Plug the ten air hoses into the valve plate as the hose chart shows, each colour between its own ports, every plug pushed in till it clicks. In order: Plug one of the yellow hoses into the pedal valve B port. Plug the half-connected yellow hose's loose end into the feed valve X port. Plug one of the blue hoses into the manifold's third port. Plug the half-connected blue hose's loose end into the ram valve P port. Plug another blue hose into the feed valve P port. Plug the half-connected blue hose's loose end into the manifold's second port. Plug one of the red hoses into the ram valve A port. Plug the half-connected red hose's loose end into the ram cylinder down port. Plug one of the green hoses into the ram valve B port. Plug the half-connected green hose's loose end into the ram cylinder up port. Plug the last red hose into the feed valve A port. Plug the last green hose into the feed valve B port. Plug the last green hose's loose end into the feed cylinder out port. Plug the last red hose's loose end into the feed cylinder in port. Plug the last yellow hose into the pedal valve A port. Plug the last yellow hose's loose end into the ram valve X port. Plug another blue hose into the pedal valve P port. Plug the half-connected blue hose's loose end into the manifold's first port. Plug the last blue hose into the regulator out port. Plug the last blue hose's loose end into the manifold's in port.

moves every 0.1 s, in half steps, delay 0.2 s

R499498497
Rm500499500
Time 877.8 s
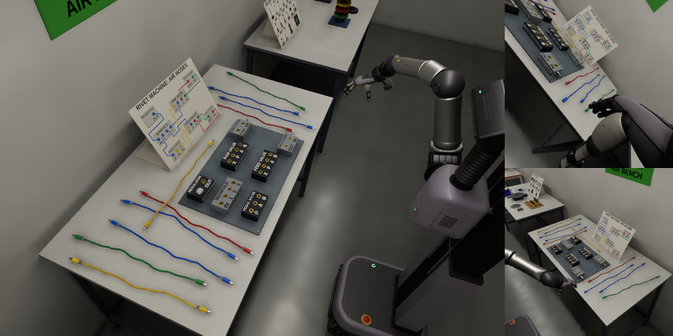C549 R623725553500600500406500534080t513490603i518589604m503590605r489590602e662656480

Ri498500500m500484499r500491501
Ri496500500m500463488r500464495
Ri496500500m501454468r502447472
Ri497500500m502466463r502458456
Rr502482465
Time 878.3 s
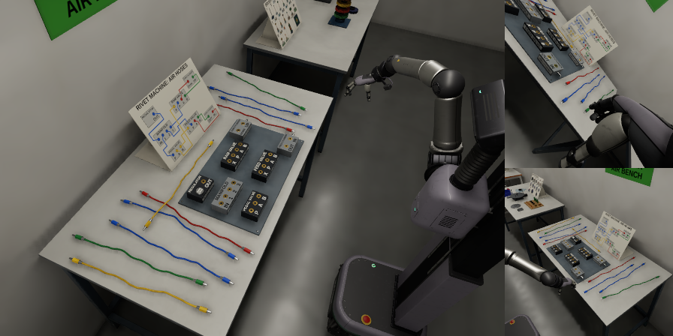C549 R623725553500600500406500534064t513490603i514589604m504544583r490542586e662656480

Rr501497483
Rm500499494r500499494
Rm500500496r500500495
R501494498
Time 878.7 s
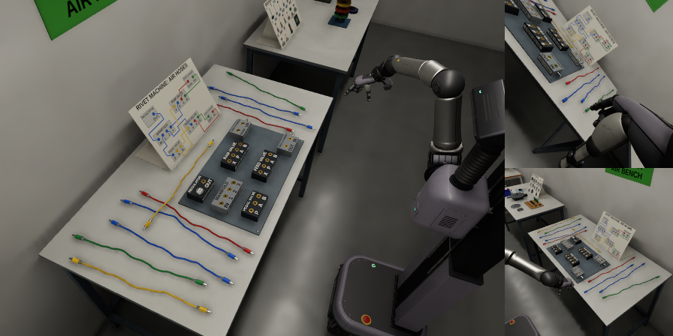C549 R623725553500600500406500534060t513489603i513589604m505536565r492533559e662656480

R501484498e502486501
R501468498e502470501
R499452497e500454500
R499438497e498448499
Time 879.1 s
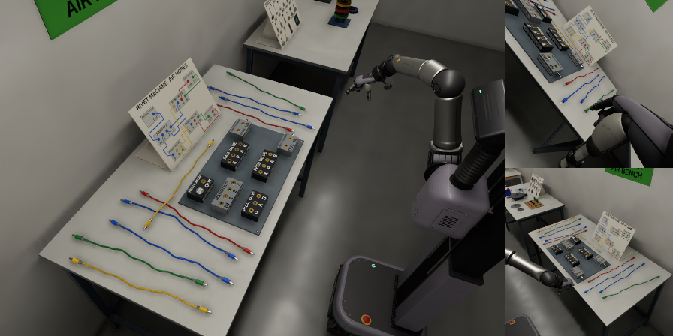C549 R623723553500600500406500534061t513489603i513589604m505537563r491534556e662654480

R499436497e498446496
R499438497e498446499
R499444497e500446500
R501446498e501446503
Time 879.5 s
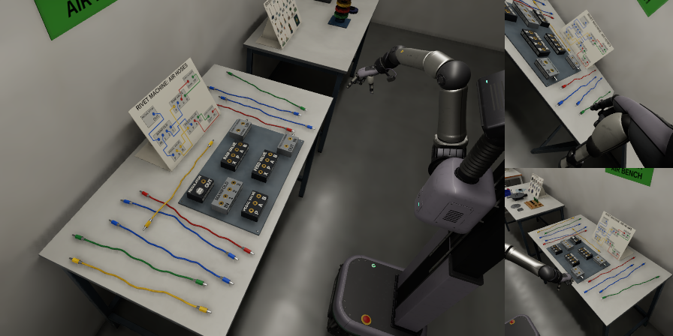C549 R623713553500600500406500534061t513489603i513589604m505537563r491534556e662645480

R501444498e501446503
R501446498e501446503
R499446497e499446502
R499446497e499446502
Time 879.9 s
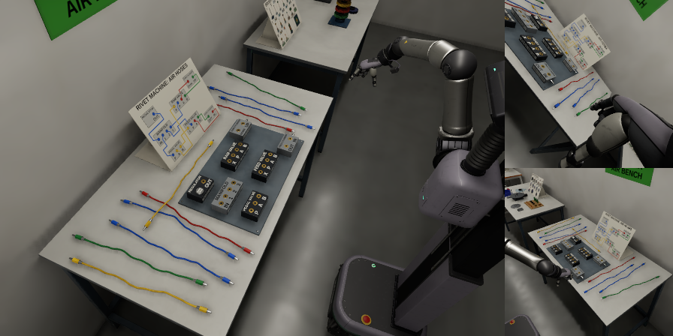C549 R623704553500600500406500534061t513489603i513589604m505537563r491534556e662636480

R499444497e500446500
R499448497e501446503
R499458497e501450505
Re501466505
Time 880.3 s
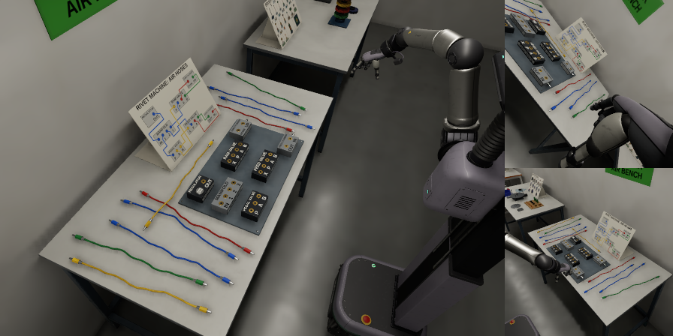C549 R623695553500600500406500534061t513489603i513589604m505537563r491534556e662627480

hold
hold
hold
hold
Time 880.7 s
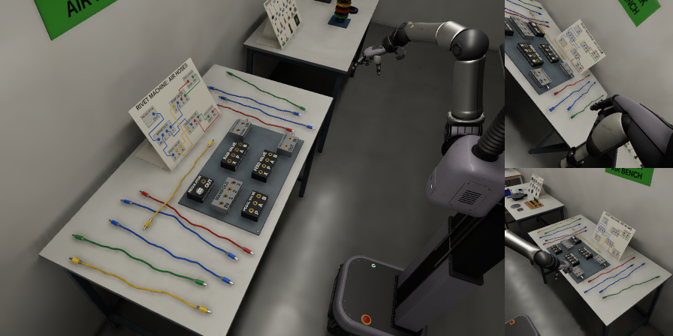C549 R623692553500600500406500534061t513489603i513589604m505537563r491534555e662623480

hold
B504500504
B510501511
B519503520
R491500499 B527504528
B536505537
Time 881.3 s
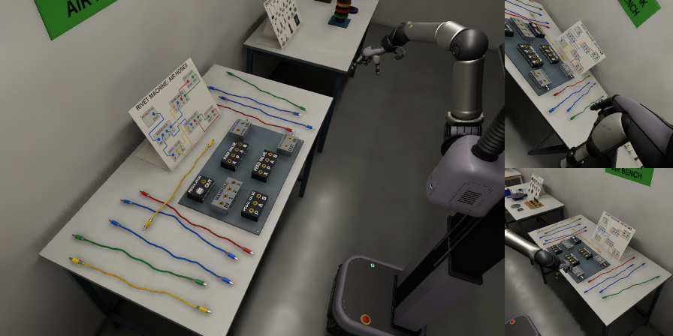C549 R619692552500600500405500532061t513489603i513589604m505537563r491534555e656623480

B543506544
B550508551
B555509558
B561510564
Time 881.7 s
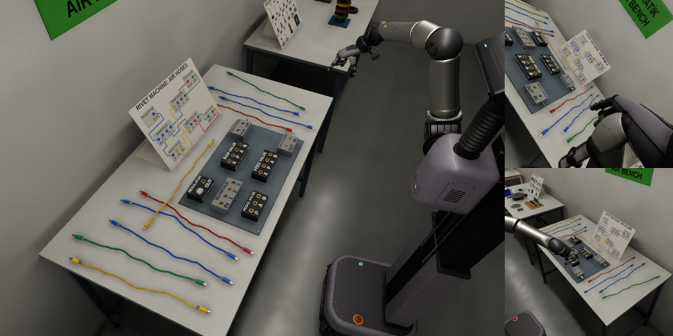C549 R588692547500600500402500521061t513489603i513589604m505537563r491534555e632623480

B565511569
B569513572
B571513575
B573513576
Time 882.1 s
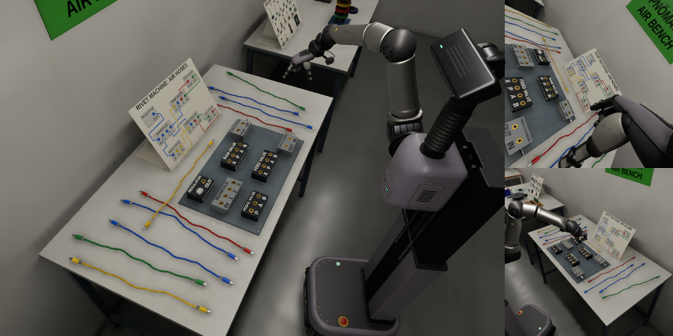C549 R539692531500600500400500502061t513489603i513589604m505537563r491534555e594623472

B573513577
B573514577
B572513576
B570513573
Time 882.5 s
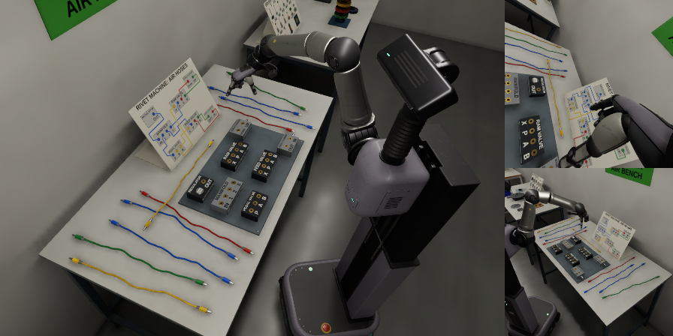C549 R481692495500600500403500478061t513489603i513589604m505537563r491534555e553623454

B566512569
B562511565
B557509560
B551508554
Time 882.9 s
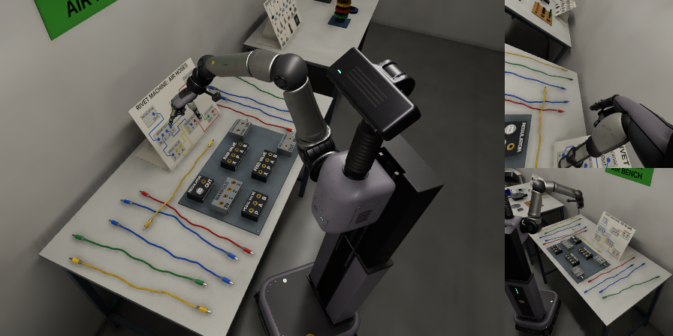C549 R444692460500600500408500461061t513489603i513589604m505537563r491534555e520623431

B544507547
B538506540
B530504532
B522503523
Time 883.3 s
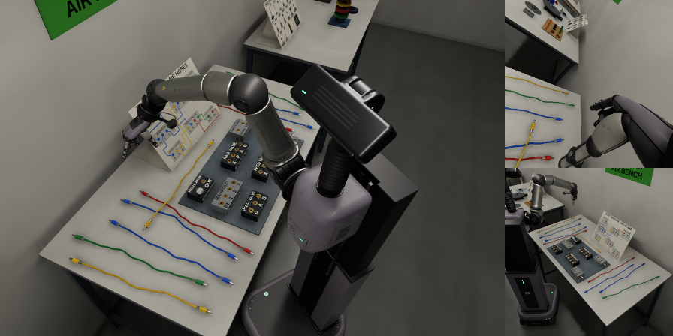C549 R418692424500600500416500446061t513489603i513589604m505537563r491534555e500623411

B513502514
hold
hold
hold
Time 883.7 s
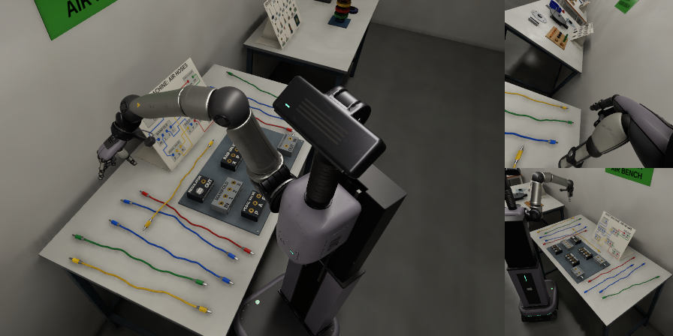C549 R412692413500600500418500442061t513489603i513589604m505537563r491534555e494623404

hold
hold
hold
hold
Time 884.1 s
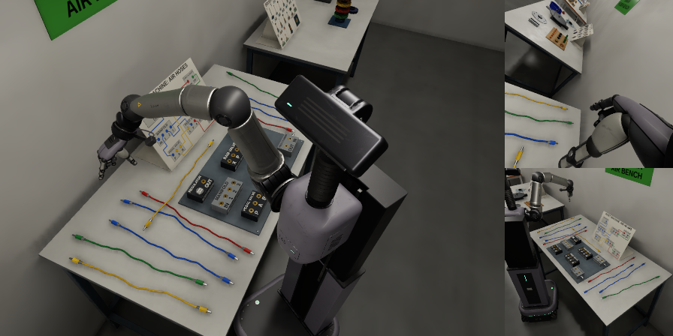C549 R412692414500600500418500442061t513489603i513589604m505537563r491534555e495623404

hold
R481508510509496501500t500505501i500496501e471514483
R457524522520492502500t500509500i500490498e446528478
R447554543530488501500t500512495i500486492e428540488
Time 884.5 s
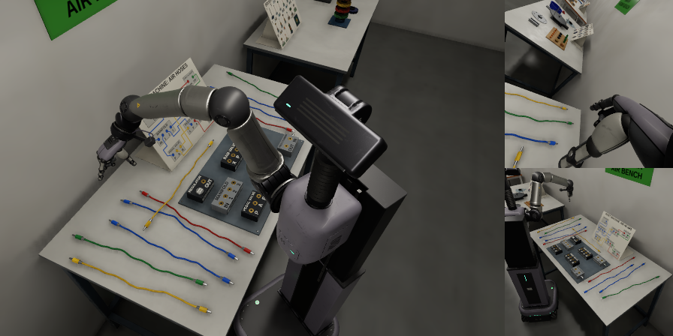C549 R412692414500600500418500442060t513490603i513589604m505537563r491534555e494623403

R454580563533484499500t500513488i500486486e429542510
R482594587533484496500t500511487i500490489e442538529
R512596602531482495500t501511491i501490495e455530541
R542590607527480493500t501511496i501490499e474520549
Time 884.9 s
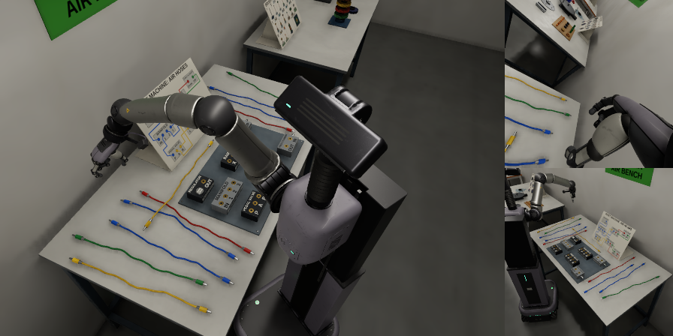C549 R404701422500599516423510437035t513506596i513570594m505537563r491534555e482630403

R564584609524480491500i501495500
R580576605518478489500t500504500i500496500e491512548
R596570602513478489500t500501500e492510542
R608564593508476491500e497508537
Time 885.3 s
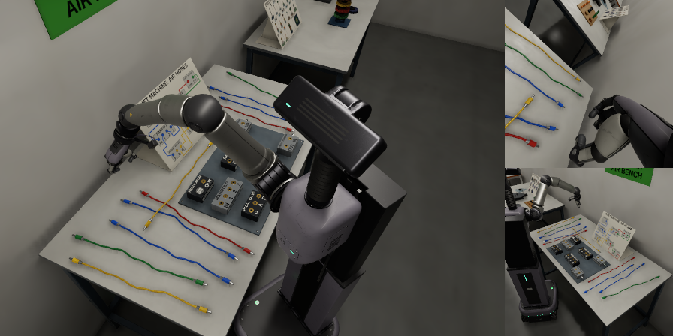C549 R411716440502595530431523432019t514517590i514561592m505537563r491534555e479633412

R618558587503476495500t500502500e500506539
R627554576499474502500t500502499i501497499m500500499e501508538
R633548566494474506500t500502500i500500499m500500499e498510536
R637544552493474517500i500501500m501500500e498510538
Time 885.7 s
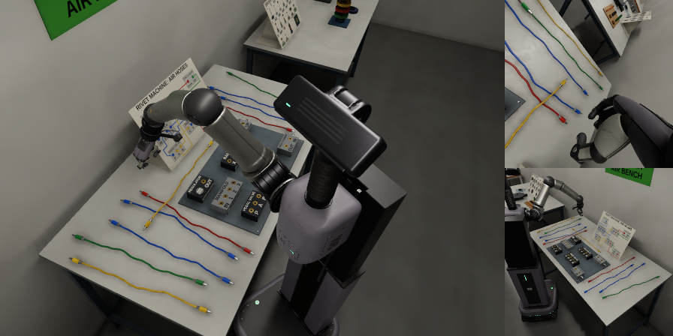C549 R428727456501594534442529424016t514519591i514559592m505537563r491534555e479634418

R635538539489476526500m500500501e502512548
R627534525492480542500e511512557
R615528516495486553500e515516566
R599522509504494560500e514522568
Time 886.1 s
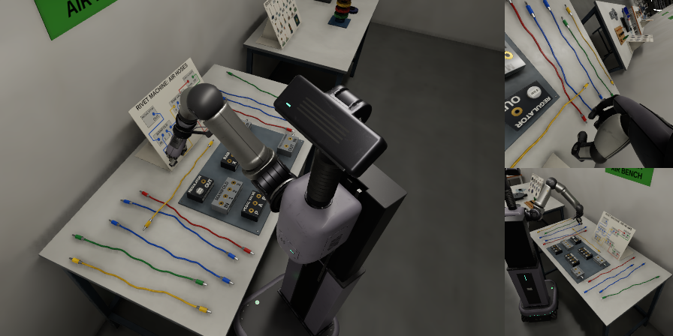C549 R450735465487595529451519415015t514520591i514559591m505537562r491534555e479635426

R583518504509500563500e505532570
R563518502515506557500e497544568
R546520504518508548500e492550562
R529516503514506531500e493538544
